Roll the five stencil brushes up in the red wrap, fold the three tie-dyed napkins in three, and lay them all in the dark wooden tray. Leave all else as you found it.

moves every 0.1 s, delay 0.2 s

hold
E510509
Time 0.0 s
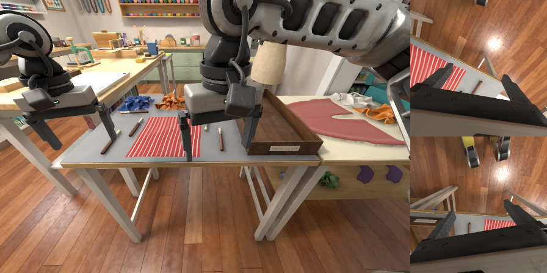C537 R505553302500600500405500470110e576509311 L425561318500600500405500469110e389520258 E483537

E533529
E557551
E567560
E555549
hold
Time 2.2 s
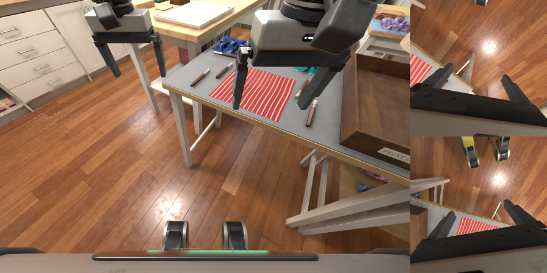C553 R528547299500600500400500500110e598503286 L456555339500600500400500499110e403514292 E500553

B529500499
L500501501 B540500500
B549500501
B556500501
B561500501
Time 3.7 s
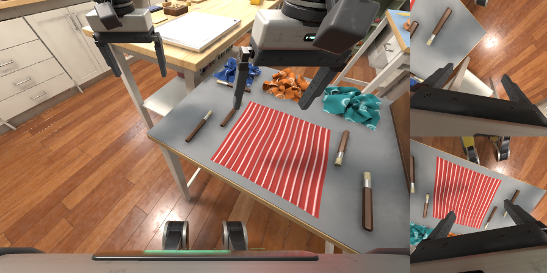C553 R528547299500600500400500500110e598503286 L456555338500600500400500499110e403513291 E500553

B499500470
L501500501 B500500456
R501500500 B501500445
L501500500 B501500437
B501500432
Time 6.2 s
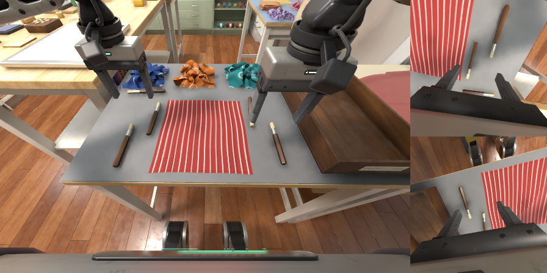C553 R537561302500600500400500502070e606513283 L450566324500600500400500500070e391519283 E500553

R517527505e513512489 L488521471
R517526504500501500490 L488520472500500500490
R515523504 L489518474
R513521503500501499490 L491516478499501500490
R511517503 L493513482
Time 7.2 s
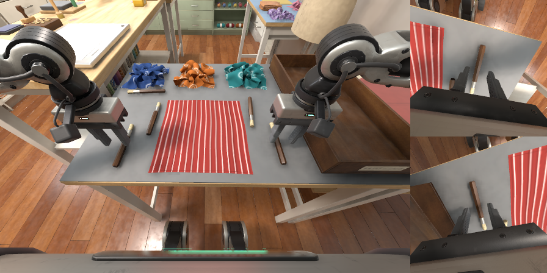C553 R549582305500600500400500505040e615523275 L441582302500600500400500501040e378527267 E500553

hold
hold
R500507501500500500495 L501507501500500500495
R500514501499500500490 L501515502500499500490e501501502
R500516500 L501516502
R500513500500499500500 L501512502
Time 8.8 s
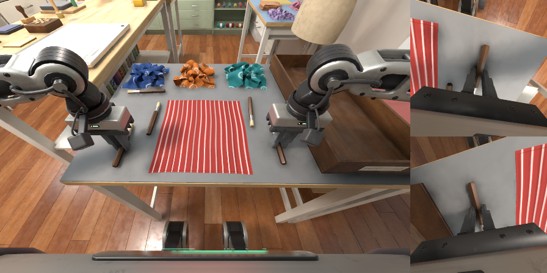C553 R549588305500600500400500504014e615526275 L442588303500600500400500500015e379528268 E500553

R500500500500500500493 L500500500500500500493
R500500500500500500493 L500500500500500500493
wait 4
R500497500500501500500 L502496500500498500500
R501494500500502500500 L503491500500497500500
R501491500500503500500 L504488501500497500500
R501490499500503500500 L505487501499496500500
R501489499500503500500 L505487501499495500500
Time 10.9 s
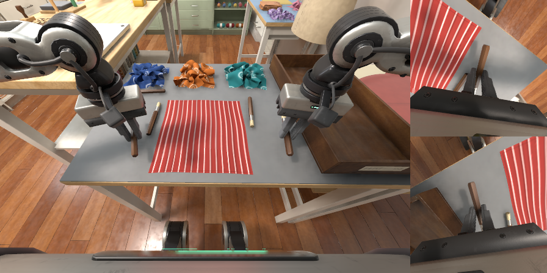C553 R551577305500600500402500522014e616521273 L455578305500600500407500462014e388524281 E500553

R502495500500508500500 L524498502500482500500e519493517
R503495500500508500500 L524498502500482500500e519494516
R503496500500508500500 L524498502500481499500
R503497500500509500500 L523499502500482499500
R503496500500509500500 L522499502500483500500
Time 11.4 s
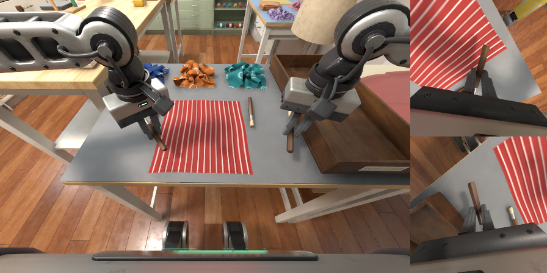C553 R552574305500600500407500537014e617520272 L469577306500600500426500433014e399521291 E500553

R503496500500508500500 L521499502500484500500
R503497501500508500500 L520499502501485500500
R503497501500508500500 L518500501501486500500
R503497500500507500500 L516500501500487500500
R502497499500507500500 L515501501500488499500
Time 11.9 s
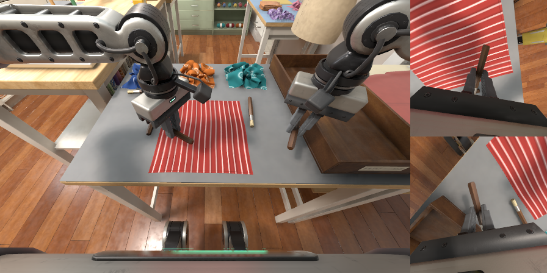C553 R554572305500600500414500552014e617520270 L480577307500600500451500413014e410519297 E500553

R502498499500507500500 L516502501500488499500
R502498500500506500500 L516503501500488500500
R502498500500504500500 L516504501500488500500
R501499500500503500500 L515504501500488500500
R500499500500502500500 L514505502500488500500
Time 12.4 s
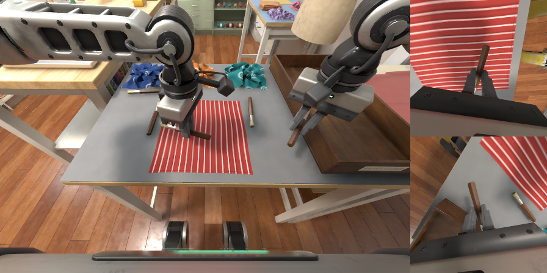C553 R555571305500600500422500562014e618520269 L489578308500600500473500404014e418520300 E500553

L513505501500489500500
R500500500500501500500 L511505501500491500500
L510505501500492500500
L509506501500493500500
L506506500501496500500
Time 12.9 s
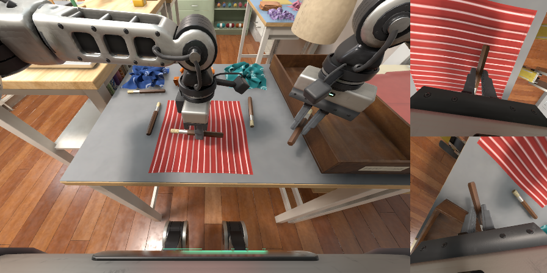C553 R555570305500600500424500564014e618520269 L496580308500600500493500400014e425521303 E500553

L503506500501497500500
L502506500
L501506500
L500507500
L500507500
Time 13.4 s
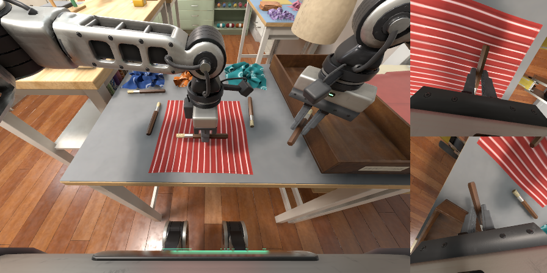C553 R555570305500600500424500564014e618520269 L499584309500600501500501400014e427522304 E500553

L500506500
L500505500
L500504500
hold
hold
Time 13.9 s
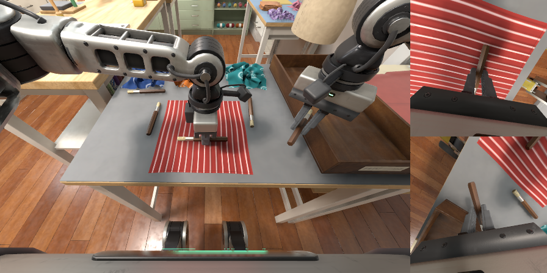C553 R555570305500600500424500564014e618520269 L499587309500600501500501400014e427524304 E500553

L500500500
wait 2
R500500500500502500500 L500500500499500500510
R499500500500505500500 L500501500499500500513
R499500500500506500500
R499500500500505500500 L500500500
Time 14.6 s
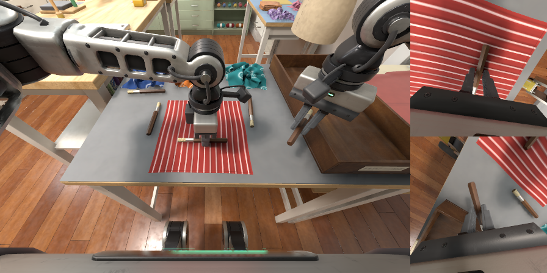C553 R555570305500600500426500567014e618520269 L499588309500600500500500400027e427524304 E500553

R499500500500505500500 L500496500
R498500500500506500500 L499492500
R498500500500506500500 L497484501e497488498
R498500501499505500500 L496479502
R497500501499506500500 L495480504
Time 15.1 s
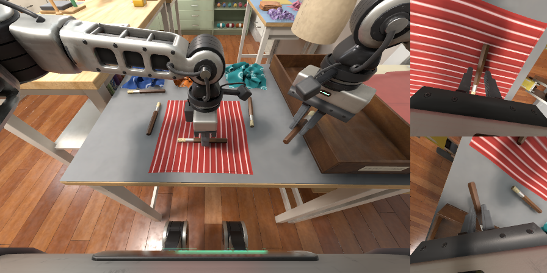C553 R554570305500600500434500575014e618519270 L498584309500600500500500400027e427521303 E500553

R495500500499507500500 L493486506
R490500501499509500500 L488491511
R484501503498510499500 L482494518500499500503
R478502504497510499500e483492521 L475495526
R473502504497511500500e480490522 L469495532
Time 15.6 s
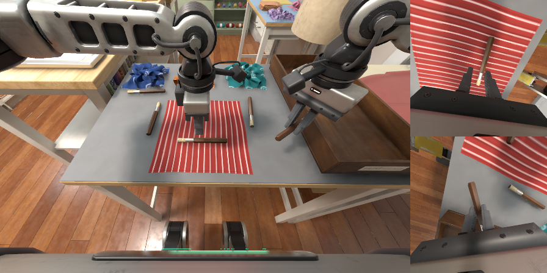C553 R550571306500600497446502584014e614518275 L492576314500600500500500400030e421518301 E500553

R468502505498511500500e476494525 L466496537500499500500
R465503505497510500500e471496527 L464497540
R464504506497510500500 L463498540
R464504506498511500500 L463498540500499500500
R465503505498511499500 L466498538
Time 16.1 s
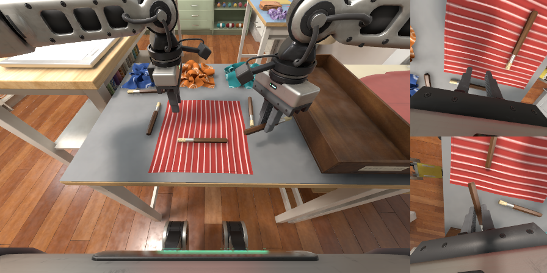C553 R532572308500600491464508593014e600515289 L474574334501600499502499400030e411519298 E500553

R468503504497510499500 L469499534
R472504503497510499500 L474499529501499501500
R475505503498510499500 L479500524
R477505502498510499500 L482503521500499500500
R477506502497511499500 L483507520500499500500
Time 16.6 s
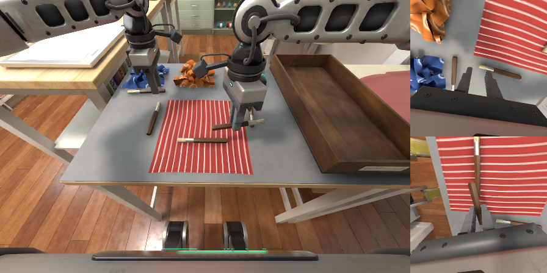C553 R515574311501599486484514598014e584515298 L457574352500600499503499400030e411521297 E500553

R478507502497510499500 L484509519
R478507502497508499500 L485510518
R479507502497505499500 L486510516501499500500
R480508502496502500500 L487510515
R482508501495500501500 L490509512500499500500
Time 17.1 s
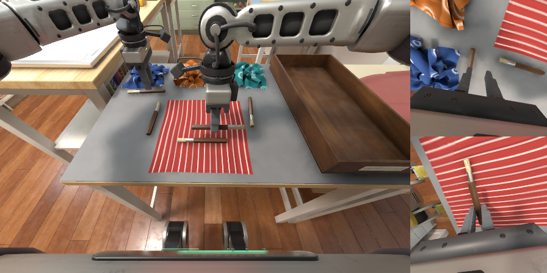C553 R502578312500598480501520598014e571517303 L448578362501600499505499400030e414524299 E500553

R484506501495499501500 L493507509
R487505501495500500500 L495504505
R489504501495500500500e486502502 L498501502
R493503500e491500501 L500500501
R496502501498500500500
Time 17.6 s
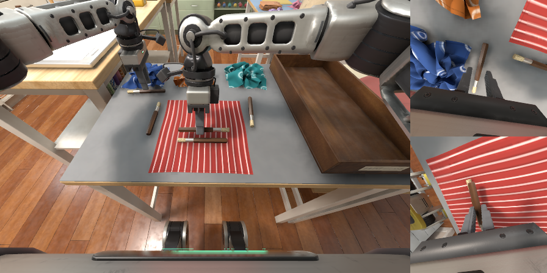C553 R494582312500596470501530595014e562521305 L445581366501600499506499400030e416526300 E500553

L501500500500499500500
R500500500
L500500500
hold
R500501500 L500501500500500500497
R500504500 L500507499
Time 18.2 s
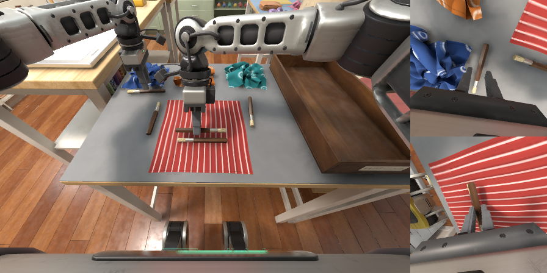C553 R493582312500595469500531595014e561521305 L445581367501600499506499400030e416526301 E500553

R500508499 L500514498501500501500
R500508499 L500516498
R500506500 L500513499500499500500
L500507500500499500500
hold
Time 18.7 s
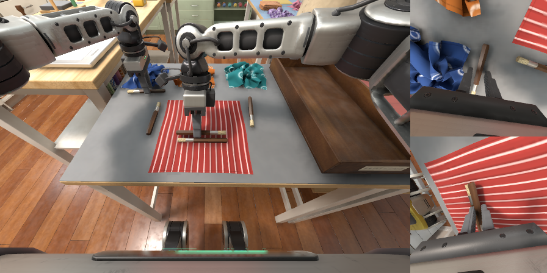C553 R493585312500595469501531595014e561523306 L445587366500600500507500400027e415528300 E500553

hold
R500500500500500500510 L501500500500500500486
hold
hold
hold
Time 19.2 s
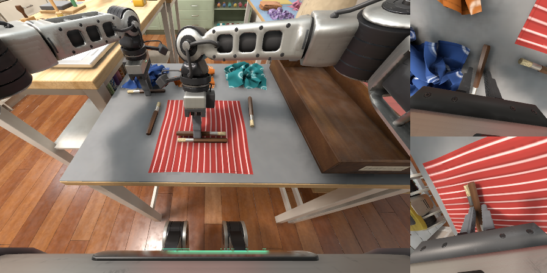C553 R493585312500595469501531595024e561523306 L445588366500600500507500400015e416529300 E500553

hold
R500500500500500500492
hold
hold
R500500500500500500506 L500500500500500500493
L500500500500500500493
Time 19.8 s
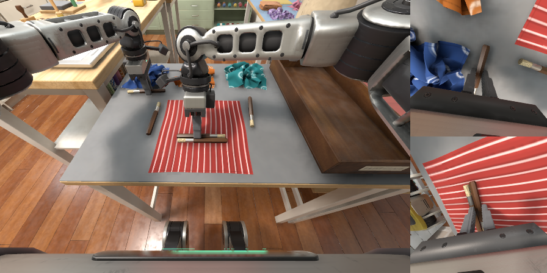C553 R493585312500595469501531595016e561523306 L445588366500600500507500400015e416529300 E500553

L500500500500500500493
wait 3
R501491501503494502500 L500493499
R501482502505488503503 L501486497500501500500
R502480504506486503500 L501482496
R503484505506486504503 L501482497
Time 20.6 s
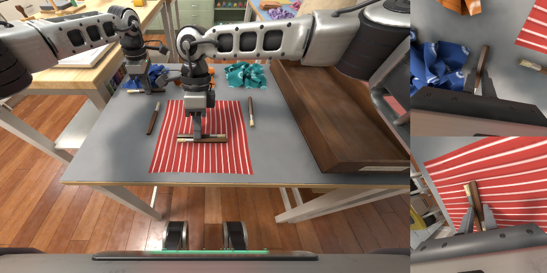C553 R493583312500596471494529596022e561521305 L445586366500600500507500400014e415527300 E500553

R508489508505485504500 L502483496
R514494511504484503500 L502487495500501500500
R522497515503483503500 L503492494499501500500
R530498518503483504504 L505495493
R536499520503483503500 L507496491498501500500
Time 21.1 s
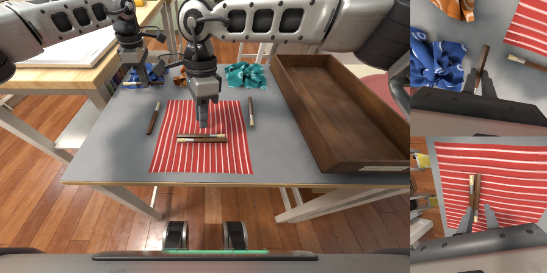C553 R498576317500598481464518592026e568518304 L446578363500600500506500400014e413524299 E500553

R539499522503483502500 L508497488
R539499522503483502500 L509497487498500500500
R538499522503482502504 L511497486
R533500520503482502500 L513497484498501499500e496493497
R526500517503483502500 L514497483e497493498
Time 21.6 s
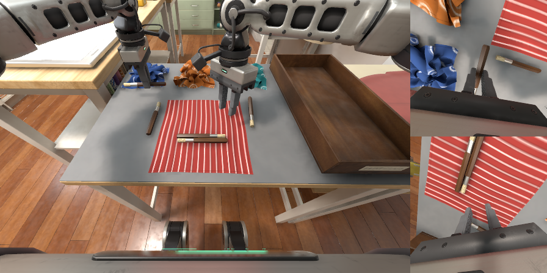C553 R519575329500599487435510576034e583520300 L451576357499600497505497400014e411522298 E500553

R520501515503483502500 L514498482498500500500e498498499
R517503513504482501500 L515499482498500500500
R515506513504482501500 L516499482498501500500
R513509512503483501500 L516498481
R512511511503483501500 L516498482499501500500
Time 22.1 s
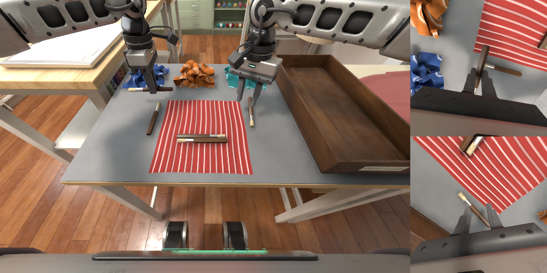C553 R531576338500600493413504550034e589522297 L459575347500600494504494400014e410521297 E500553

R510512509503483501500 L516499482498500500500
R507512507504483500500 L517499483498500500500
R505512504504484500497 L516499484498501500500
R502512502502490500500 L515499485
R501512501500496500496 L515500486498501499500
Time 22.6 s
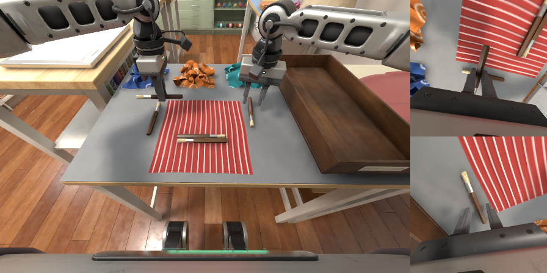C553 R537583343500600499402500519034e592525296 L468574338500600491503491400014e412520298 E500553

R500511500 L515500487
R500508499500501500491 L514501487497500500500
R500504500 L514501488497500500500
R500501500500500500491 L515502488497500500500
L515502488497500500500
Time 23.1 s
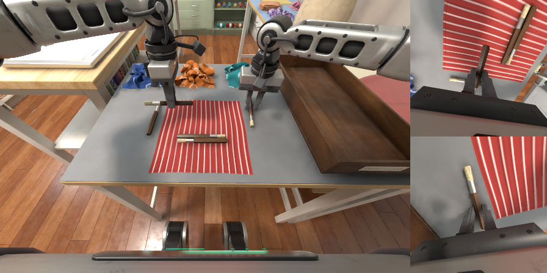C553 R537588343500600500401500513019e592528296 L476574330500599487502487401014e415520299 E500553

R499500500500500500493 L515502488497501500500
R500500500500500500493 L515502489497501500500
R500500500500500500493 L515503490
L514503491498500500500
R500498500500501500500 L513503491497500499500
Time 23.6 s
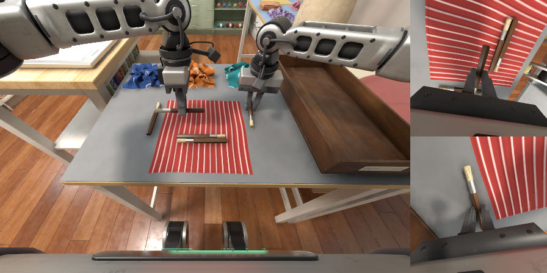C553 R537588343500600500401500513014e592528296 L485575324500598482501482402014e421521302 E500553

R503490499500507500500e504492497 L512503492497500499500
R506482498500514500500e504488497 L512503493497501500500
R509477496500517500500 L511504494497501500500
R512476495500517500500 L511505495497500500500
R514480492500516500500 L510506495498500500500
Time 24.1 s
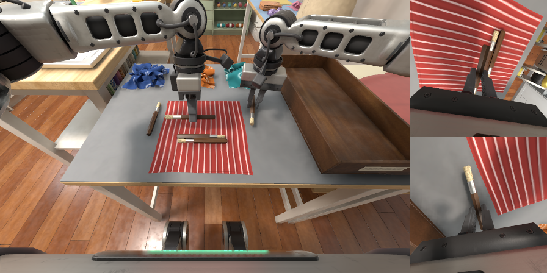C553 R539583342500600500404500527014e594523295 L492577319500597477500477403014e426523303 E500553

R518486489500516500500 L510508495498500500500
R521488488500517500500 L509508496497500500500
R522490486499517500500 L508507497497501500500
R519492487499516500500 L506506498498501500500
R514494490500515500500 L505504498498500499500
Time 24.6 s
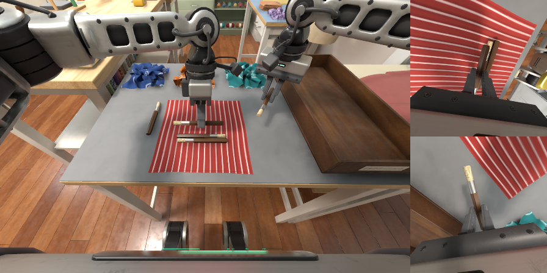C553 R549573337500600500417500557014e603520287 L497581317500596472500472404014e431526305 E500553

R508497494500509500500 L503502499
R503499499500503500500 L501501500499500500500
R500500500
hold
hold
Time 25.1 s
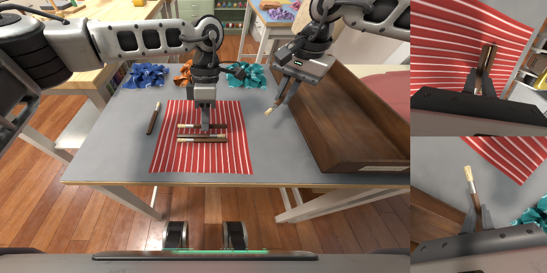C553 R554571333500600500429500570014e607520284 L499582316500595469499469405014e432527305 E500553

L500504499
L500507499
L499507499
L500505500500500500510
L500503500
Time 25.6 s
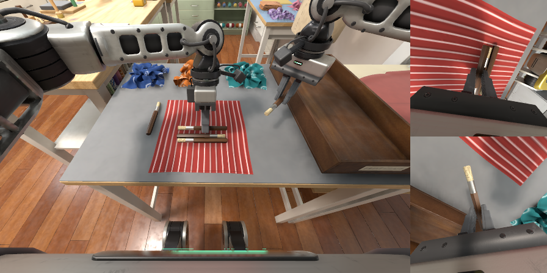C553 R554571333500600500429500570014e607520284 L499585316500595469499469405014e432528305 E500553

hold
hold
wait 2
R499500499500503500500 L499490502502506498500
R499500498500505500500 L498481504504512496500e497485499
R498500497500506500500 L497479505505514496500e497485499
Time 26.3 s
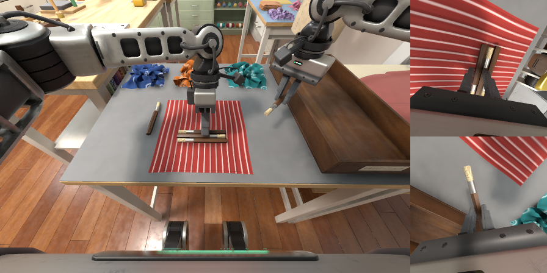C553 R554571333500600500429500571014e607520284 L499585316500595469498469405024e432528305 E500553

R498500497500506500500 L496482506505515496503
R497500496500505500500 L492488507504516496500
R497500495499505500500 L487494507503516496500
R497500495499506500500 L480497507503517496500
R496500495500506500500 L473498508503517497503
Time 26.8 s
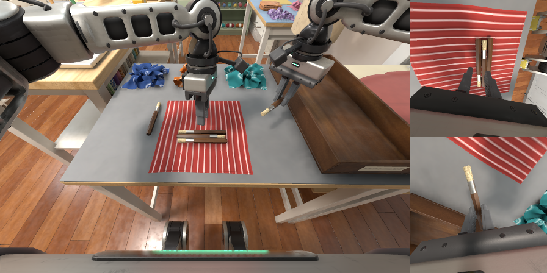C553 R553572331500600500437500578014e607520284 L495576319500597478469479407027e428523304 E500553

R493500494500507500500 L469498508503517497500
R489500493500508500500 L467498508503517497500
R484500492500508500500 L466499507503517497500
R481501490500508500500 L467499506503518497504
R477502489500508500500 L471499506503518498500
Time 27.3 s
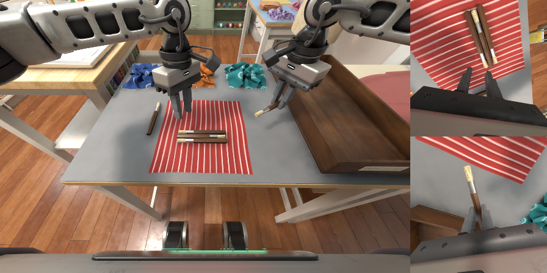C553 R548572328500600500448500586014e606519285 L480575323500599484439487422030e413524299 E500553

R473502489500507500500e487493510 L477499505503517498500
R471502488500507500500e484494512 L482501504503517498500
R471502488500508500500e482497513 L484503504503517498500
R470502488500508500500 L486505504503517499500
R470502489500508501500 L487507503503518499500
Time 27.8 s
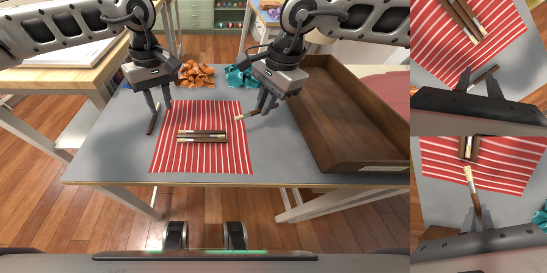C553 R534573322501600500462500592014e598517291 L466575326501599490416495446034e403525294 E500553

R472503490500508501500 L488508502503518499500
R473503491499508500500 L489508502503517499500
R474503491500508500500 L490508502503517499500
R474504492500508500500 L492508502503517499500e492500494
R474506493500508501500 L493507502503517500500
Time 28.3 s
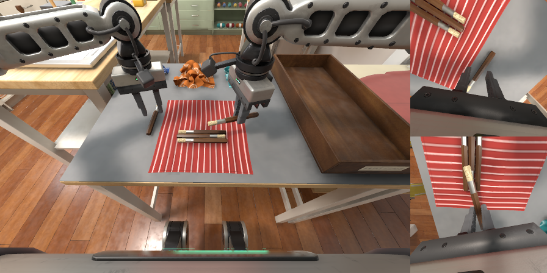C553 R518574316500600500477501597014e587516297 L459579328500600495403499478034e398527290 E500553

R473506493500508501500 L495504501503516500500
R475506493500508500500 L497503500502510500500
R477506494500508500500
R481505495500508500500
R486503496500507500500
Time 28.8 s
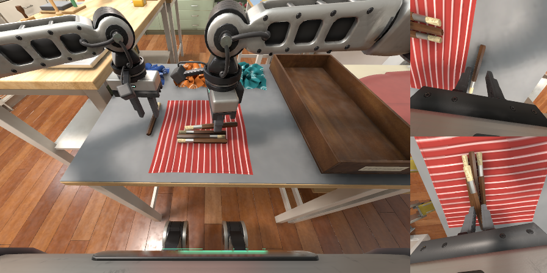C553 R504578312500600500492500600014e574517302 L456582328500600500400500503034e396528288 E500553

R492502498500504500500
hold
hold
hold
R500505500 L502507501500500500496
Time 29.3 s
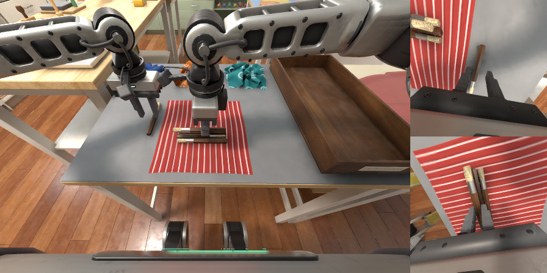C553 R499579310500600500501500600014e570517303 L456582328500600500400500503034e396528288 E500553

R501511500 L503514502500500500492
R501511500 L502516502
R500507500 L501513502500501500500
R500504500 L501508501
hold
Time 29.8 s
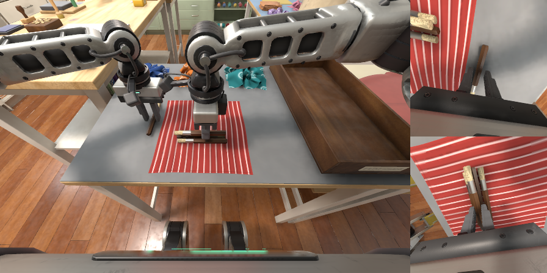C553 R499583310500600500501500600014e570519304 L457588329500600500400500504026e397531289 E500553

R500500500
R500500500500500500510 L500500500500500500487
hold
hold
hold
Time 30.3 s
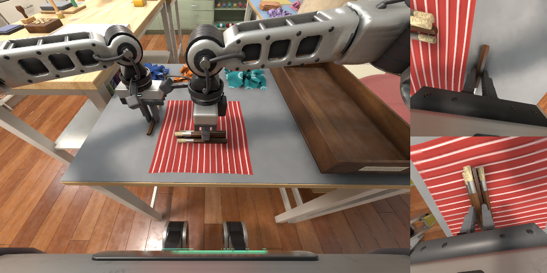C553 R499583310500600500501500600024e570520304 L457589329500600500400500504015e397531289 E500553

hold
R500500500500500500492
hold
hold
R500500500500500500506 L500500500500500500493
L500500500500500500493
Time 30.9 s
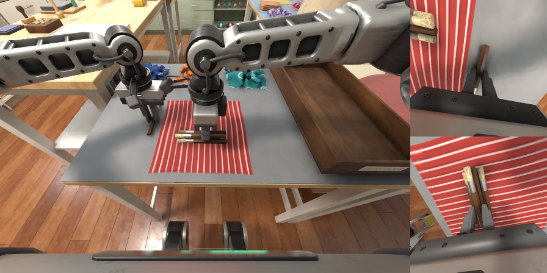C553 R499583310500600500501500600016e570520304 L457589329500600500400500504015e397531289 E500553

L500500500500500500493
hold
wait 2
R500491500500497500503 L499493500500496500500
R501482500501494500504 L498487499500492500500
R502480500501493500500e504488497 L497483499500490500500
